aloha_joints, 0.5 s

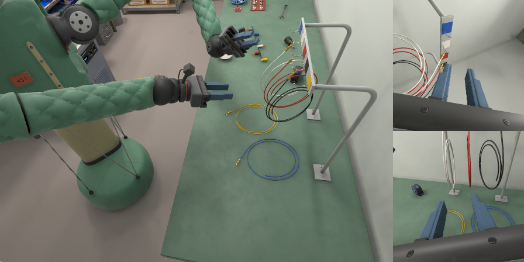R joints 109 -4 -112 96 5 -32 -75, 697 477 260, 47 85 -25, 88 -45 13, 40. L joints 31 108 -57 124 -69 -64 43, 624 656 332, 86 3 51, -45 -43 78, 24. Torso joints 599. Camera 1102 114 764, -54 30 -79, 60 79 -11
[0.548, 1.879, -1.003, 2.160, -1.199, -1.113, 0.749, 0.21, 1.904, -0.073, -1.952, 1.684, 0.090, -0.554, -1.302, 0.37, 0.599]

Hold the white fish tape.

done
